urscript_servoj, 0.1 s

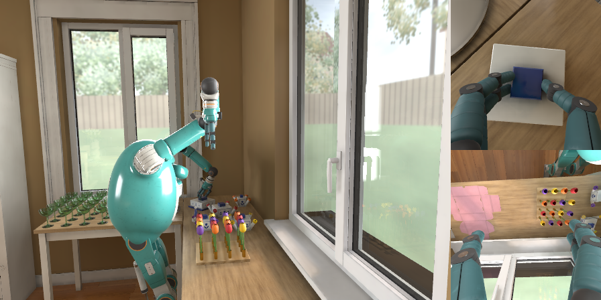R joints 128 9 78 101 54 116 -7, 288 -416 557, 0 0 -100, 0 100 0, 126, tips 0 -75 146, 12 74 147, -12 74 147. L joints 64 86 -93 93 -101 76 67, 304 571 79, -32 37 -87, 76 65 0, 40, tips 0 31 145, 12 -25 146, -12 -28 146. Torso joints 486. Base. Camera 180 -1610 656, 14 99 -10, 99 -14 -2
servoj([2.2267, 0.1554, 1.3542, 1.7587, 0.9506, 2.0231, -0.1236]) # right
rq_move(0) # right
set_thumb([0.000, -0.075, 0.146]) # right
set_index([0.012, 0.074, 0.147]) # right
set_middle([-0.012, 0.074, 0.147]) # right
servoj([1.1122, 1.4956, -1.6264, 1.6260, -1.7626, 1.3253, 1.1746]) # left
rq_move(173) # left
set_thumb([0.000, 0.031, 0.145]) # left
set_index([0.012, -0.025, 0.146]) # left
set_middle([-0.012, -0.028, 0.146]) # left
set_torso([0.486])
set_base([0.000, 0.000, 0.0000])

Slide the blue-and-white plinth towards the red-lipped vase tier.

servoj([2.2271, 0.1578, 1.3548, 1.7579, 0.9510, 2.0225, -0.1245]) # right
servoj([1.1178, 1.4812, -1.6164, 1.6601, -1.7436, 1.3447, 1.2674]) # left
rq_move(203) # left
set_thumb([0.000, -0.002, 0.132]) # left
set_index([0.012, -0.004, 0.139]) # left
set_middle([-0.012, -0.003, 0.138]) # left
set_base([0.000, 0.000, 0.0002])
